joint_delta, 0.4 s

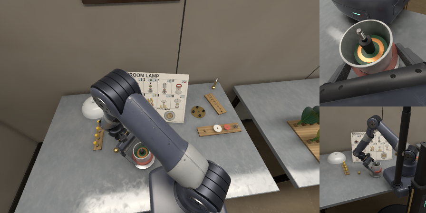R joints -48 60 87 -1 86 -1, 250 206 63, -52 -61 -60, -76 64 0, 102. Torso joints 512. Base. Head -7 53. Camera 15 146 750, 60 -7 -80, -12 -99 0

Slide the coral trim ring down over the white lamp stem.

R500540488500472501491 B500500500
